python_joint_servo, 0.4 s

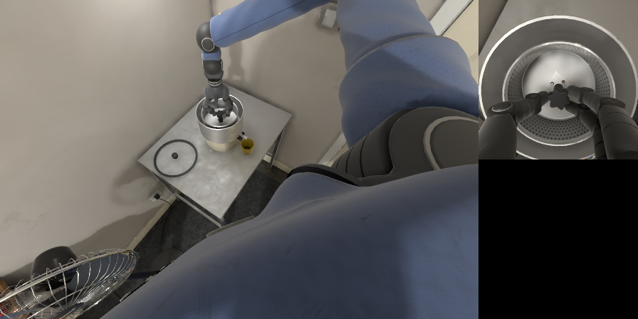R joints 95 46 -119 103 -65 -2 -92, 726 -317 212, 0 0 -100, -53 -85 1, 28, tips 0 -27 176, 15 24 177, -15 23 177. Torso joints 867. Base. Camera 113 -42 929, 41 -26 -88, -54 -84 0
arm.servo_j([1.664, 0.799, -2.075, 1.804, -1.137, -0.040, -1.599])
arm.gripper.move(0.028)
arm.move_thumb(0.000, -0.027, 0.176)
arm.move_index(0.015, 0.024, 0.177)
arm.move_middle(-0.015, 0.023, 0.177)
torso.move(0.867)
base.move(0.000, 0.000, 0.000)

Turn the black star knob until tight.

arm.servo_j([1.597, 0.819, -1.989, 1.796, -1.183, -0.078, -0.933])
arm.gripper.move(0.013)
arm.move_thumb(0.000, -0.006, 0.168)
arm.move_index(0.015, 0.009, 0.172)
arm.move_middle(-0.015, 0.009, 0.173)
torso.move(0.875)
